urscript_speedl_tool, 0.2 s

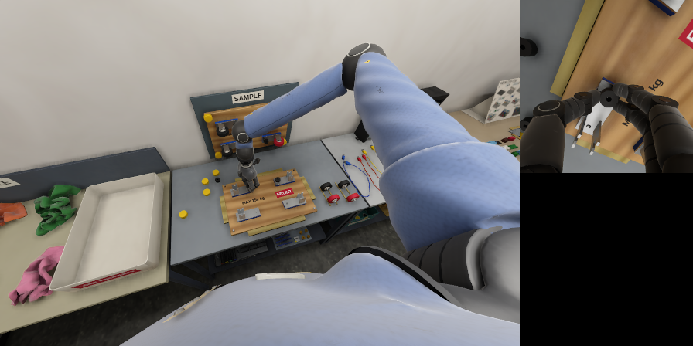R -64 795 527, 0 100 1, 66 0 -75, 17, tips 0 -19 176, 15 18 177, -15 21 178. Camera 858, 0 79 61, 100 0 0

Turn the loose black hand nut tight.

speedl(in_tool([0.000, 0.002, 0.001, -0.01, 0.00, 1.86]), a=5)
rq_move(252)
set_thumb([0.000, 0.000, 0.000])
set_index([0.000, 0.000, 0.000])
set_middle([0.000, 0.000, 0.000])
